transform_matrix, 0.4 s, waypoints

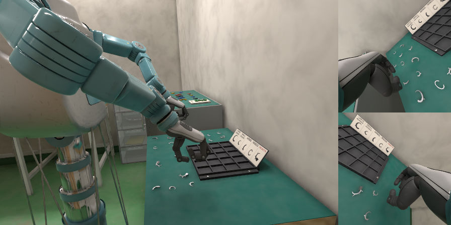R 435 -237 84, 0 0 -100, 98 -17 0, 7, tips 17 31 106, 18 63 108, 6 43 74. L 458 215 84, 0 0 -100, -100 -3 0, 5, tips 18 -33 107, 18 -62 108, 6 -44 74. Base. Camera 338 -770 372, 7 97 -23, 99 -9 -8
right matrix: 0.175 0.985 0.001 0.435 0.985 -0.175 -0.001 -0.237 0.000 0.001 -1.000 0.084; gripper: 0.007; thumb: 0.017 0.031 0.106; index: 0.018 0.063 0.108; middle: 0.006 0.043 0.074
left matrix: 0.031 -1.000 -0.003 0.458 -1.000 -0.031 0.001 0.215 -0.001 0.003 -1.000 0.084; gripper: 0.005; thumb: 0.018 -0.033 0.107; index: 0.018 -0.062 0.108; middle: 0.006 -0.044 0.074
base: 0.000 0.000 0.000

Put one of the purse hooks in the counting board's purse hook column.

right matrix: 0.175 0.985 0.001 0.435 0.985 -0.175 0.000 -0.237 0.000 0.001 -1.000 0.085; index: 0.017 0.063 0.108
left matrix: 0.032 -0.999 -0.003 0.458 -0.999 -0.032 0.002 0.216 -0.002 0.003 -1.000 0.084; gripper: 0.006; middle: 0.006 -0.044 0.075
